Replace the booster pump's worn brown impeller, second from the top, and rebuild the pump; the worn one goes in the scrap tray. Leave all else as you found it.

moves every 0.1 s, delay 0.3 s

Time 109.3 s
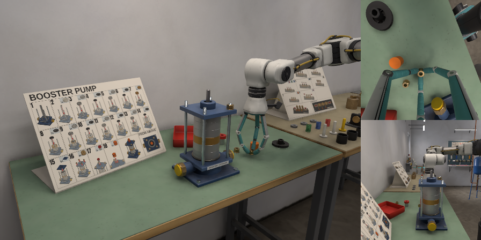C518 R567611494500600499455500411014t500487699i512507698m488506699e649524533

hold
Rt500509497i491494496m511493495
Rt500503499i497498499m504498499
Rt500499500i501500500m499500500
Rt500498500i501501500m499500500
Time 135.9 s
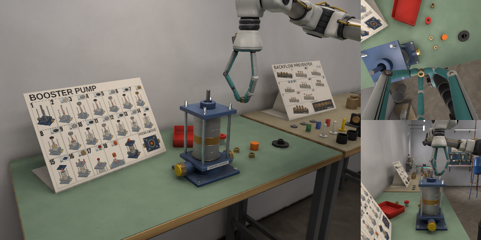C518 R552557472500600500597500477014t500487698i512507699m489506699e626498522

R538547525500506500500
R536549524501506500500
R534550523501506499500
R532552522501506499500
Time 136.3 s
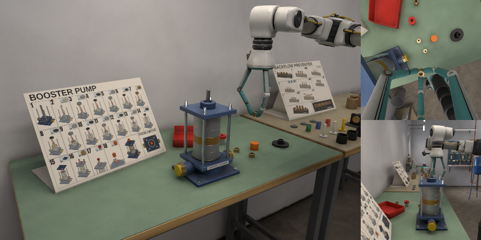C518 R566572482500600499595500469014t500487698i512507699m489506699e641506530

R530554520500507500500e541529506
R525553516500507500500
R520550512500506500500
R513544508501505500500
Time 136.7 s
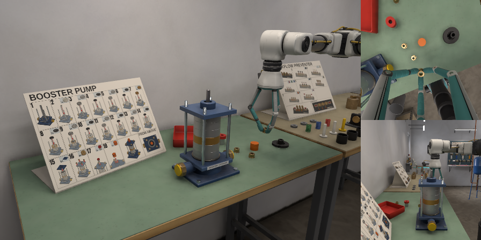C518 R577590490500600500593500462014t500487698i512507699m489506699e655517535

R507537504501504500500
R503528501501503500500
R500519499
R500510498
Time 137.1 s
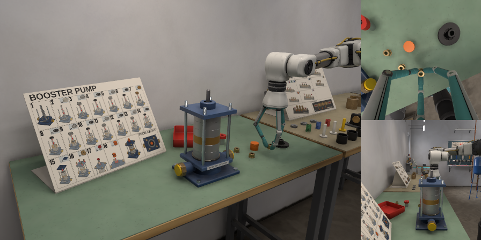C518 R584607494500600500590500456014t500487698i512507699m489506699e665526535

R500504499
hold
hold
hold
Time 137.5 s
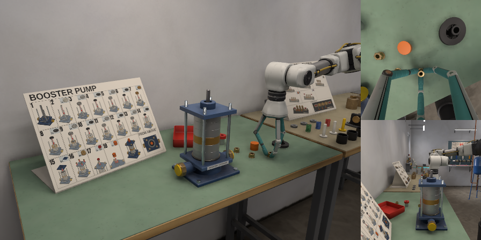C518 R585613495500600500589500454014t500487698i512507699m489506699e666531535

hold
hold
R499499498
Rt500510497m515491494
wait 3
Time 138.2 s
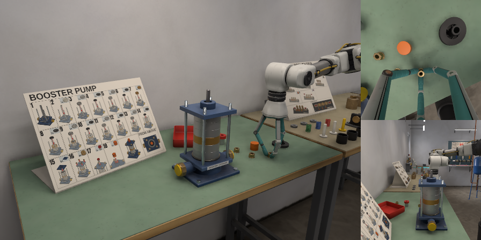C518 R585614495500600500589500454014t500487698i512507699m489506699e666531535

Rt500505498i492496497m507496497
Rt500501500i500500501m500500501
Rt500499500i501500500m499500500
Rt500498500i501501500m499501500
Ri501501499m498501499
Rt500497500i502501500m498501500
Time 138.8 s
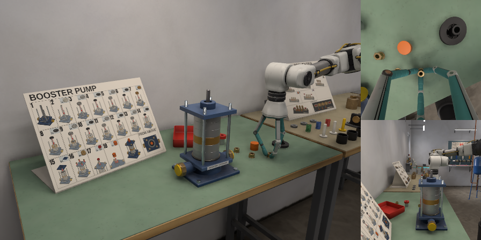C518 R584614495500600500589500454015t500486699i513507699m488506699e665531535

Ri503501500m497502500
Ri503501500m497502500
Rt500498500i502501500m497502500
Ri501501500
R500495499
R500488499
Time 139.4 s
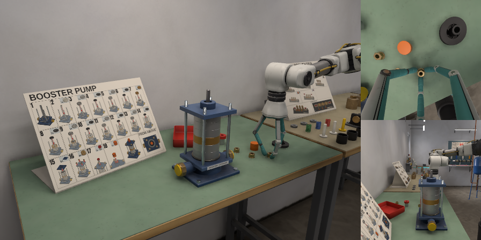C518 R584614495500600500589500454024t500482699i516509699m484509699e665531535

R499478499500502500500t500493500i506504500m495503500
R498468498500505500500t500488500i510506500m490506500
R494458496500509500500t500485500i513508500m487508500
R489449494500513500500
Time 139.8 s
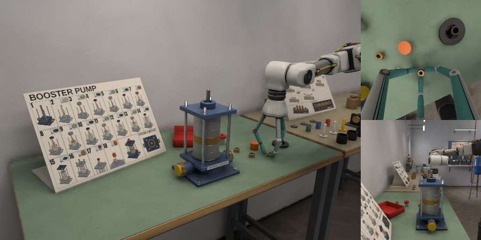C518 R584612495500600500589500454027t500480699i517510699m482510699e666531535

R483443491500516500500
R476440488500517500500e476465499
R471440485500518500500
R467440483500517500500
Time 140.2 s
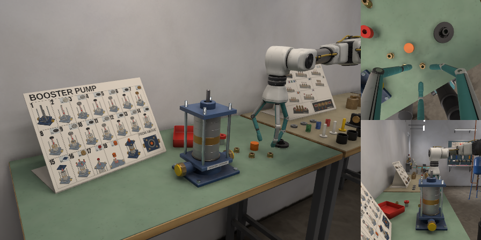C518 R582598494500600500583500445058t500464699i531518699m469518699e664524536

R464443481500517499500
R462445480500517499500
R459447479500518500500
R457449478500518500500
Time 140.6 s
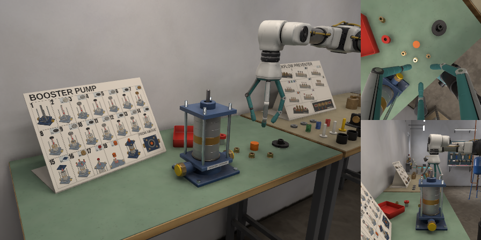C518 R572578489500600500570500429060t500464699i531518699m468518699e654513534

R455451478500518500500e458466477
R454454477500517500500
R452456476500517501500
R450458475500517501500
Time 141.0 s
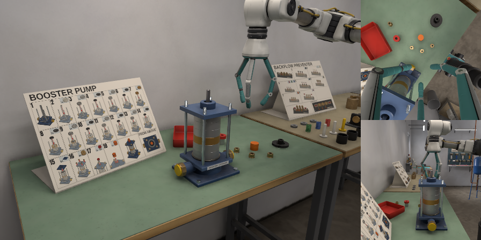C518 R559560483500600500554500416060t500464699i531518699m468518699e638502529

R450463475500517500500
R451470476500517500500
R457479478500517500500e467483466
R463488480500518501500
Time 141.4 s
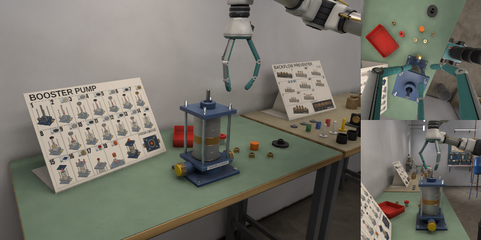C518 R542546475500600500536500407060t500464699i531518699m468518699e623491519

R471499484501516501500
R478509488501514501500
R485521493501510501500
R492530496500506501500
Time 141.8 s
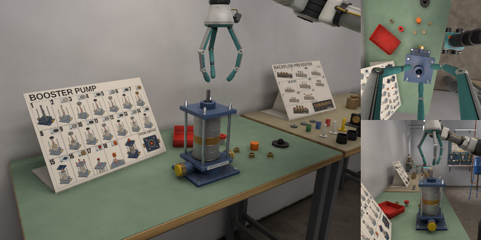C518 R528539468501600499516499401060t500464699i531518699m468518699e610485507

R497536498
R500538498
R500535498
R501528498e499513505
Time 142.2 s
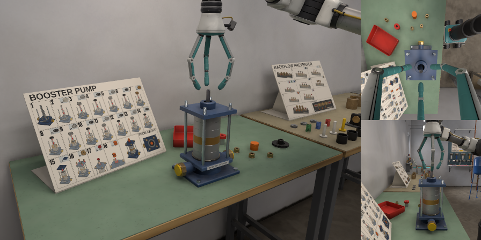C518 R523546466500600500505500400060t500464699i531518699m468518699e606487503

R500518499
R501509499
hold
hold
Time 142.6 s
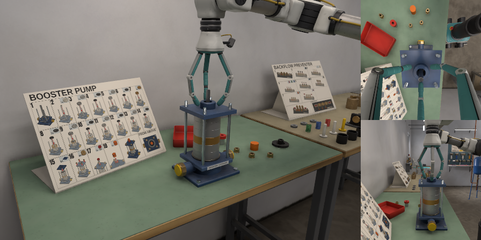C518 R523558466500600500505500400060t500464699i531518699m468518699e605493505

Rt500504500i496498500m504498500
hold
Ri496498500m504498500
Rt500504500i496497500m504497500
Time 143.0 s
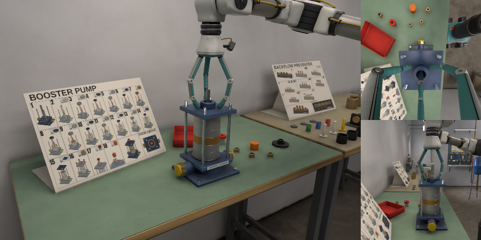C518 R523559466500600500505500400060t500464699i531518699m468518699e606494506

Ri496497500m504497500
Rt500504500i496497500m504497500
Rt500504501i501500500m501500500
Rt500504499i494497498m507497498
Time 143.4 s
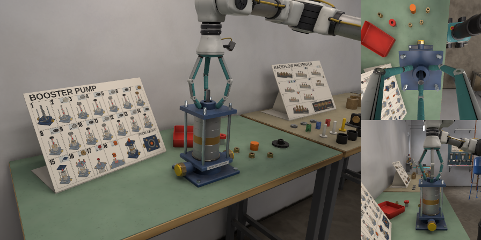C518 R523559466500600500505500400048t500469699i526515699m474515699e606494506

Rt500514496i480489494m521489494
Rt500524492i466481487m533480487
Rt500527491i463479485m536479485
hold
Ri463480485m536480485
hold
Ri463481485
hold
R499497498
R499491498
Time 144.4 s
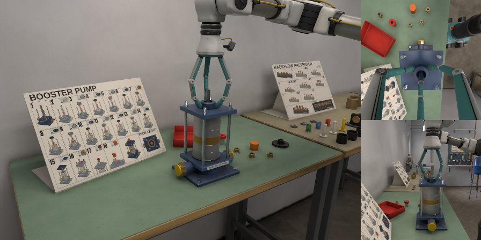C518 R523559466500600500505500400041t500474698i524513699m476513699e606494506

R500482498
R500470498m537481485
R500459498
R500452498
